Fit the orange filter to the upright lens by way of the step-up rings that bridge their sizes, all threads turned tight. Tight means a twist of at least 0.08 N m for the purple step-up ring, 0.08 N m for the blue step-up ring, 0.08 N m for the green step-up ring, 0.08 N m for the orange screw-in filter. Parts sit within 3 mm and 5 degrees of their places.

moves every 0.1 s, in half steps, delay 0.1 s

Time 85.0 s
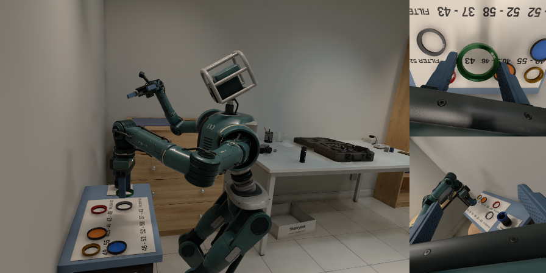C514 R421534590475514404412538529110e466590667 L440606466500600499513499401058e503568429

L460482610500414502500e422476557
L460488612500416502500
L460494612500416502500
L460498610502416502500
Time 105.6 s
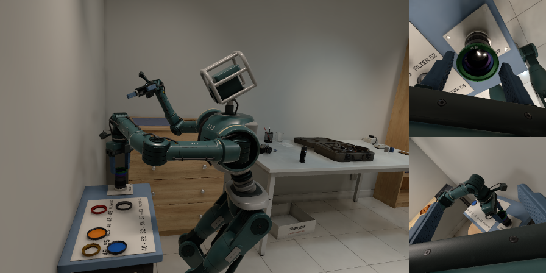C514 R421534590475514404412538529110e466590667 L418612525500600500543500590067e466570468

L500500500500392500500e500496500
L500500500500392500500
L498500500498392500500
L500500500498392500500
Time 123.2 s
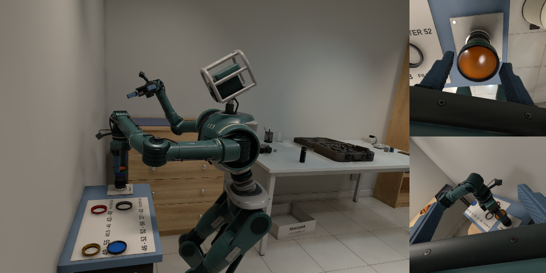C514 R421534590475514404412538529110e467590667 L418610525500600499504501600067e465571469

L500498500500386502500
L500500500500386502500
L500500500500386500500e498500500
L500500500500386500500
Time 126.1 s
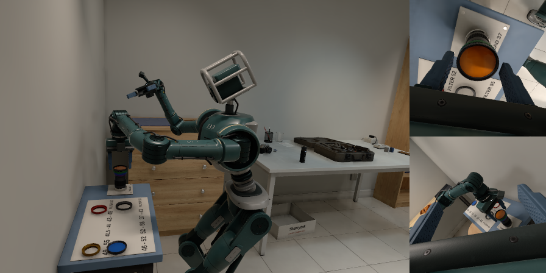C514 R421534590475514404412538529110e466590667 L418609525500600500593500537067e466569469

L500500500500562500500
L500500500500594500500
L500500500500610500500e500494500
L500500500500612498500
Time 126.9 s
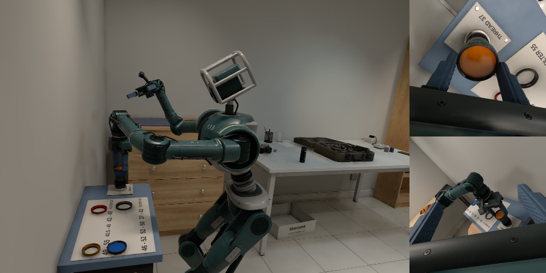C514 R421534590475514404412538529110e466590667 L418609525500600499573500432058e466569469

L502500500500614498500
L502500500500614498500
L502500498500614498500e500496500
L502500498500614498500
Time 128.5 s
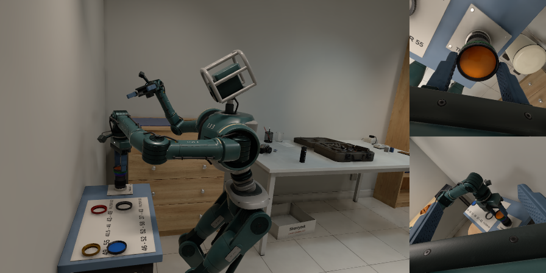C514 R421534590475514404412538529110e467590667 L418609525499600500446500584058e466569468

L500498498500612498500
L500498498500612500500
L500498500500612500500
L500498500500604500500
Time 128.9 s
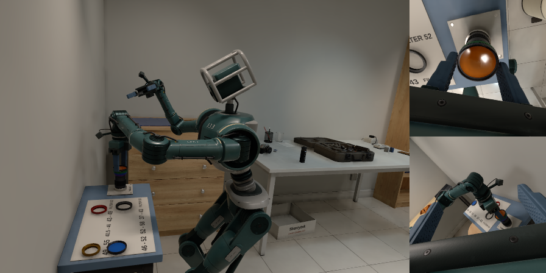C514 R421534590475514404412538529110e467590667 L418609525500600500524500597058e466569469

L500498500500568500500
hold
hold
hold
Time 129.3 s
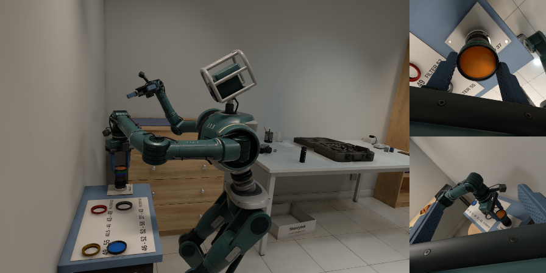C514 R421534590475514404412538529110e467590667 L418609525500600500568500573058e466570469

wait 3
L500496500
hold
hold
L500496500500490500509e502490498
L500496500500476500500
L500496500498440500500
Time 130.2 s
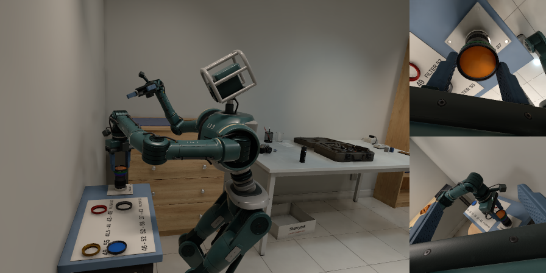C514 R421534590475514404412538529110e466590667 L418609525500600500566500575058e466569469

L500500500498408500500
L500502500500390502500
L500502500500386502500e500500498
L500502500500386500500
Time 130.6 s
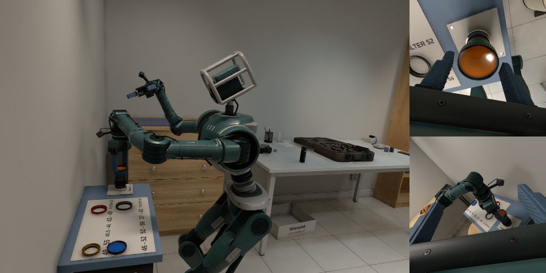C514 R421534590475514404412538529110e466590667 L418609525500600499514501599067e466569469

L500502500500386500500
L500500500498386500500e500498502
L500498500498388502500
L500498500500388502500
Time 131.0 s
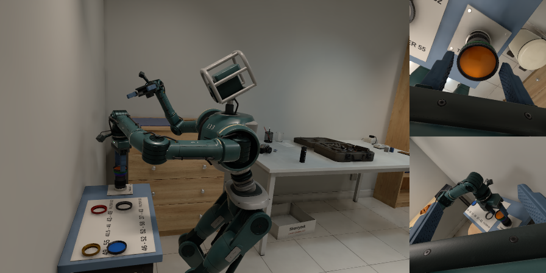C514 R421534590475514404412538529110e466590667 L418609525500600500437500578067e466569469

L502500500500388502500
L500502500500386500500e500496500
L500500500500386500500
L500500500500386500500
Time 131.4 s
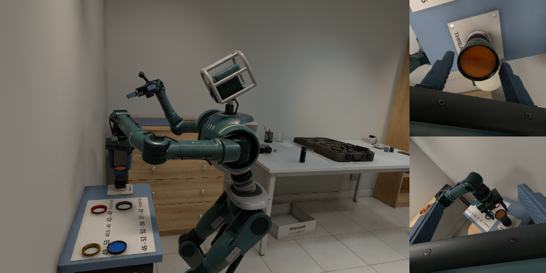C514 R421534590475514404412538529110e466590667 L418609525500600500400500507067e466569469

L500500500500386500500
L500500500498386502500e500498502
L500500500498386502500
L500500500500386502500
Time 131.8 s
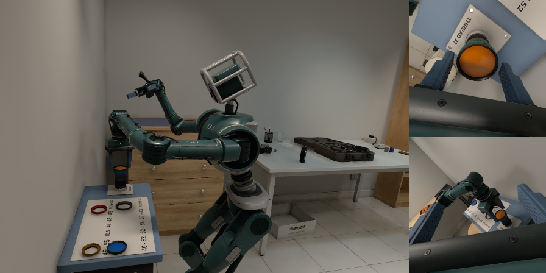C514 R421534590475514404412538529110e466590667 L418609525500600500421500439067e466569469

L500500500500386500500e500498500
L500500500500388500500
L500500500500386502500
L500500500500388502500e502498496
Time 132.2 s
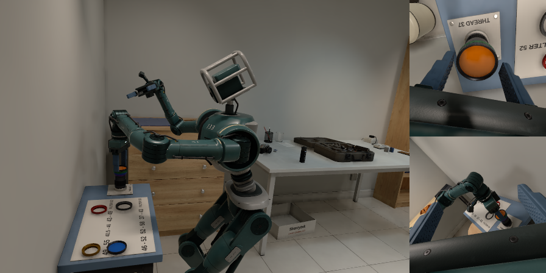C514 R421534590475514404412538529110e466590667 L418609525500600499501499400067e466568469

L500500500500386500500
L500500500500388500500
L500500500500388502500
L500500500500386502500e500496498
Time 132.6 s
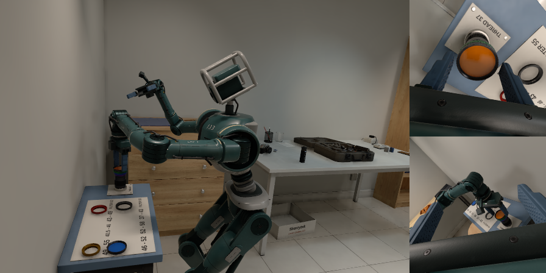C514 R421534590475514404412538529110e466590667 L418609525500600500574499432067e466569469

L500500500500386500500
L500500500500386500500
L500502500500394502500
L500500500498432502500
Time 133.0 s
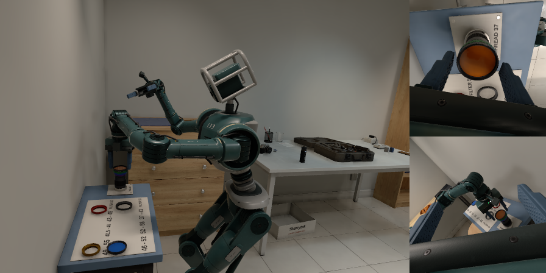C514 R421534590475514404412538529110e467590667 L418609525500600500600500508067e466569469

hold
L500500500500496500500
L500500500
L500500500500502500489
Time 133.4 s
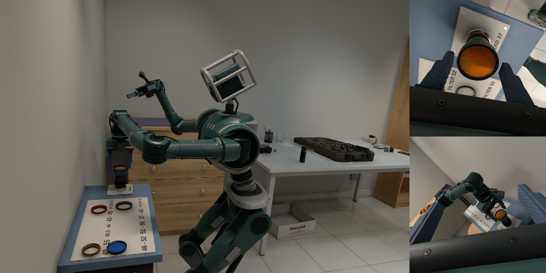C514 R421534590475514404412538529110e467590667 L418609525500600499593501538067e466569469

L500500500500512500500
L500500500500528500500
L500500500500562498500e502494498
L500500500500594498500
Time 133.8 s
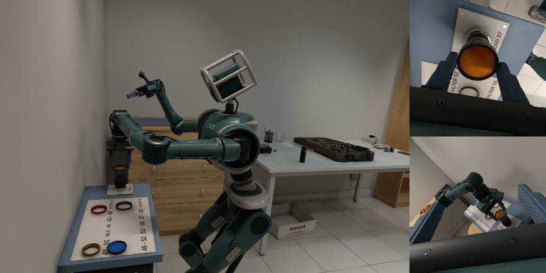C514 R421534590475514404412538529110e467590667 L418609525500600499595501532058e466569469

L500500500500610498497
L500500500500612498500
L500500500500614498500e500498500
L500500500500612498500
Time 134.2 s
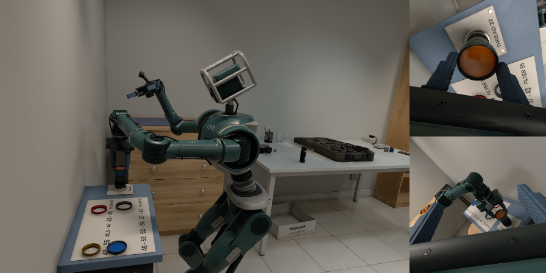C514 R421534590475514404412538529110e466590667 L418609525500600499590500457058e466569469

L502500500500612498500
L502500500500614498500
L500500500500612498500e502496498
L500500500500614498500
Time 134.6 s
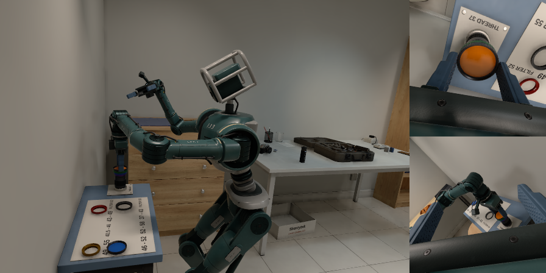C514 R421534590475514404412538529110e467590667 L418609525499600500530500405058e466569469

L500498498500612498500
L500498498500612498500
L500498498500612500500
L500498498500612500500e500492500
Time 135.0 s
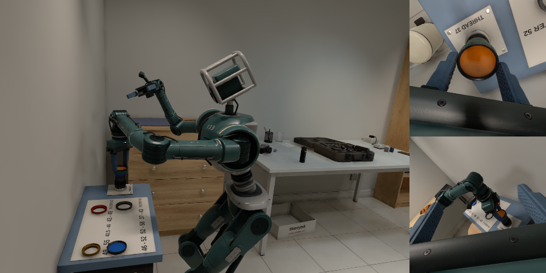C514 R421534590475514404412538529110e466590667 L418609525500600500451500413058e466569469

L500498498500612498500
L500498498500614498500
L500498498500612500500
L500498498500612500500
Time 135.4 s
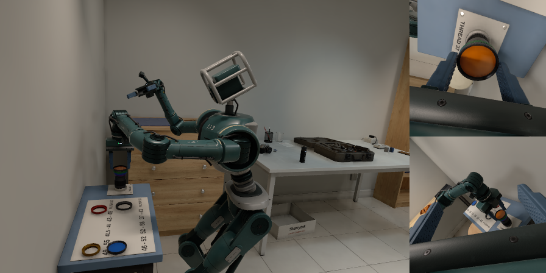C514 R421534590475514404412538529110e466590667 L418609525500600500403500477058e466569469

L500498498500612498500e500494500
L500498498498612498500
L500498498500614500500
L500498498500614500500
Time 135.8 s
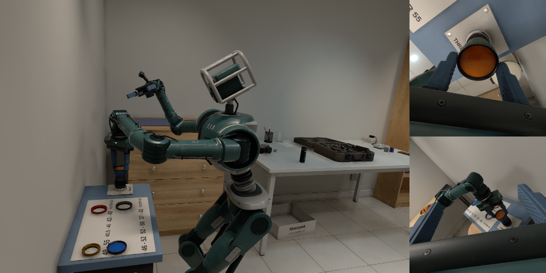C514 R421534590475514404412538529110e466590667 L418609525500600500417500555058e466568469

L500498498500612498500
L500498498498612498500e500494502
L500498500500614500500
L500498500500614500500
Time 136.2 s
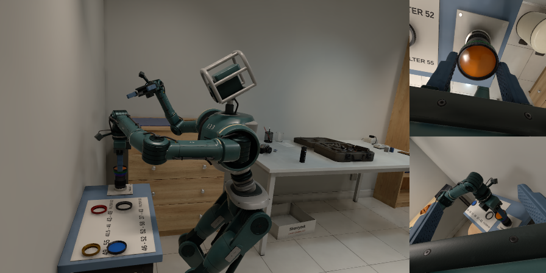C514 R421534590475514404412538529110e466590667 L418609525500600500483500599058e466569469

L500498500500614500500
L500498500500604500500e498494504
L500498500500568500500
hold
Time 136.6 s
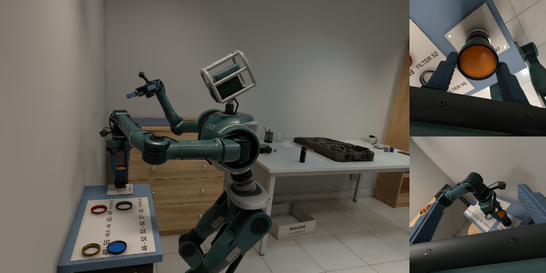C514 R421534590475514404412538529110e466590667 L418609525500600500559501581058e466569469

hold
hold
L500498500500490500509
L500498500500476500500
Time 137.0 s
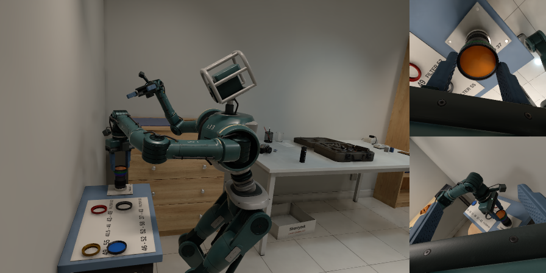C514 R421534590475514404412538529110e466590667 L418609525500600500568501573058e466569469

L500500500500442500500
L500502500500410500500
L500502500498396500500e500498502
L500500500498392500500
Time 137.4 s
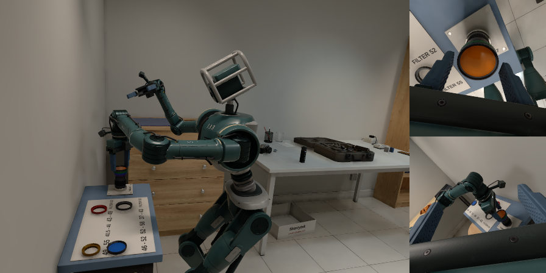C514 R421534590475514404412538529110e466590667 L418609525500600500535500594067e466569469

L500500500500392502500
L500500500500392502500
L500500500500392500500e500496500
L500500500500392500500
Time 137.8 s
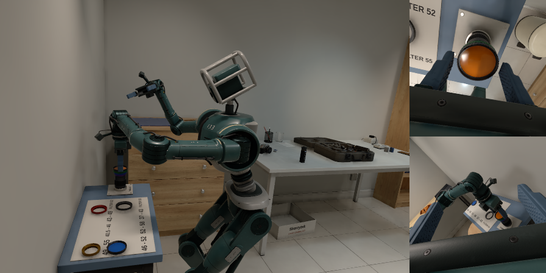C514 R421534590475514404412538529110e466590667 L418609525500600500468500595067e466569469

L500500500498390502500
L500502500498392502500
L500500500500392500500e500498500
L500500500500392500500
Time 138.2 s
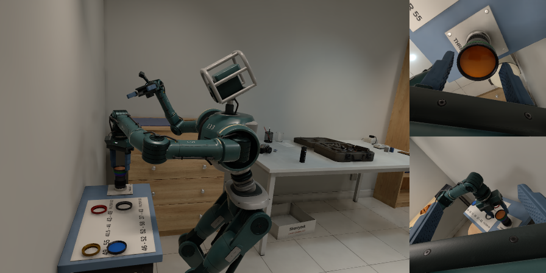C514 R421534590475514404412538529110e466590667 L418609525500600499406500535067e466569469

L500500500500392502500
L502500500500392502500
L500500500500390500500e500496500
L500500500500398500500
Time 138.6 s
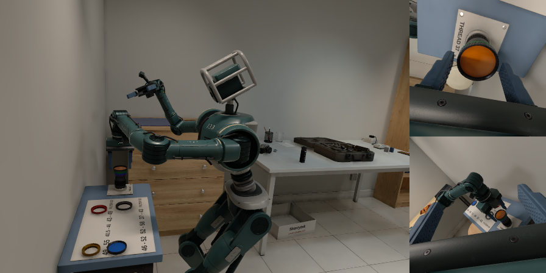C514 R421534590475514404412538529110e466590667 L418609525500600499409499459067e466569469

L500500500500436500500
L500500500500474500500
hold
L500500500
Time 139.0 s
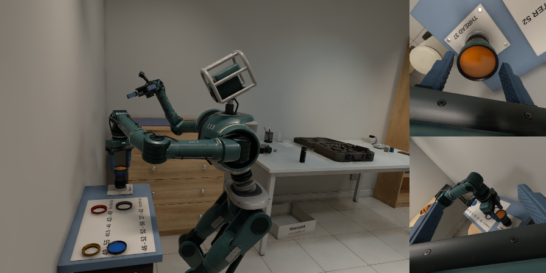C514 R421534590475514404412538529110e467590667 L418609525500600500439500420067e466569469

hold
hold
L500502500
hold
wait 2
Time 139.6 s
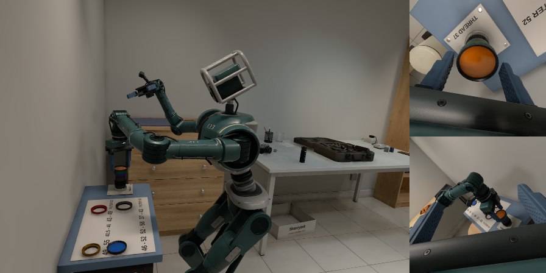C514 R421534590475514404412538529110e467590667 L418609525500600500439500420067e466569469

L500500500500512500489
L500500500500528500500
L500500500500556500500
L500500500500582500500
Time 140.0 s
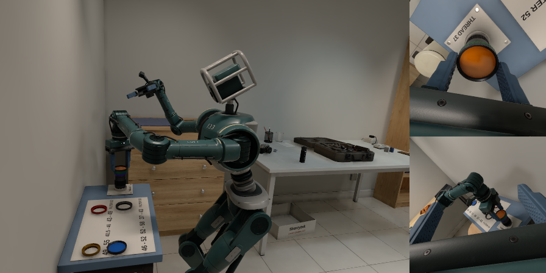C514 R421534590475514404412538529110e467590667 L418609525500600499429500430058e466569469

L500500500500596500500
L500500500500598498497e502494498
L500500500500596498500
L500500500500598498500
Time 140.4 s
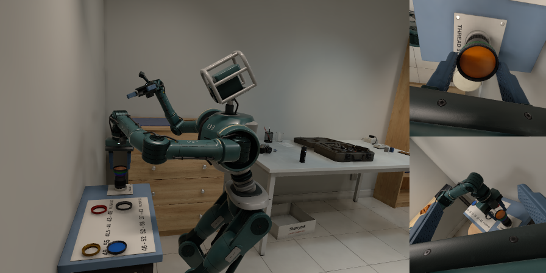C514 R421534590475514404412538529110e466590667 L418609525500600499402500481058e466569469

L500500500500598498500
L502500500500596498500
L502500500500598498500e502496496
L502500500500596498500
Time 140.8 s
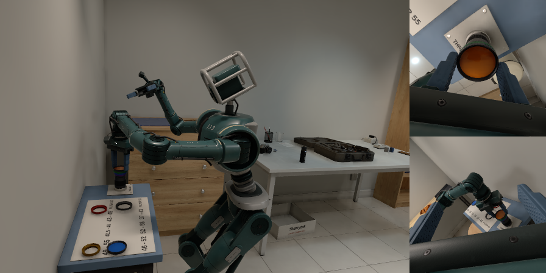C514 R421534590475514404412538529110e466590667 L418610525499600500417500556058e466569469

L502500498500580498500
L500500498500558498500
L500500498498532498500
L500500498498514500500
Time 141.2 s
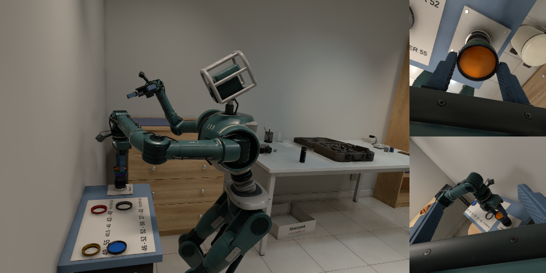C514 R421534590475514404412538529110e466590667 L418609525500600500455500589059e466569468

hold
hold
L502500500500502500526
hold
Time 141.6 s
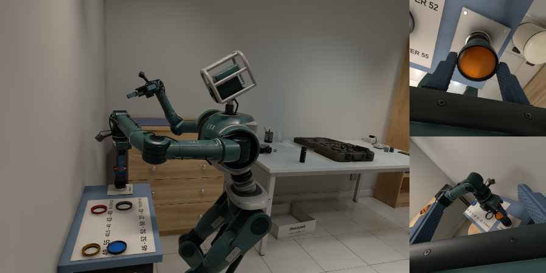C514 R421534590475514404412538529110e466590667 L418609525500600499457500590058e466569469

hold
hold
hold
hold
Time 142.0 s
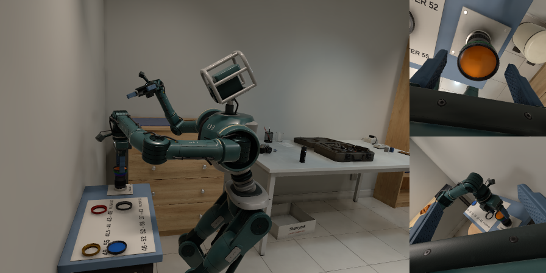C514 R421534590475514404412538529110e466590667 L418610525500600499457500590084e466569469

L500496500
L500486500
L498472500501506506500
L498456500504514517500
L496444499506524533500
